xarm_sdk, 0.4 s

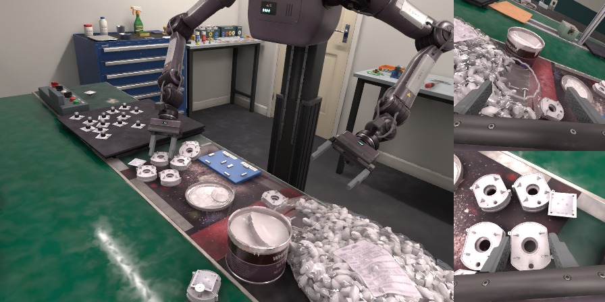R 494 -176 27, 55 33 -77, 52 -85 0, 57. L 363 367 138, 91 -22 -35, -12 -95 29, 110. Base. Camera 1128 623 557, -70 -56 -45, -65 76 5
right.set_servo_cartesian([494.3, -175.8, 27.4, 180.0, -39.9, 31.4])
right.set_gripper_position(440)
left.set_servo_cartesian([362.6, 367.1, 138.2, 140.6, -62.7, 29.0])
left.set_gripper_position(850)
base.move(0.0, 0.0, 0.0)

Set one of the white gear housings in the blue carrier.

right.set_servo_cartesian([492.2, -174.1, 50.7, 180.0, -39.8, 30.9])
right.set_gripper_position(367)
left.set_servo_cartesian([362.6, 367.0, 138.2, 140.7, -62.7, 29.0])
